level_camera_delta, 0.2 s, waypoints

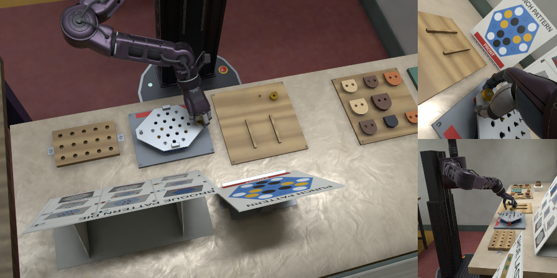R 66 1043 563, 0 100 0, 51 0 -86, 36, tips 14 18 105, 20 63 105, 8 70 106, -8 34 55, -18 33 50. Base. Camera 1908, 8 90 42, 100 -9 0

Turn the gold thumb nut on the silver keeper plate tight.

R477502480501501501496t499499500i500499500m498490499r500500498l501500500 B500500500
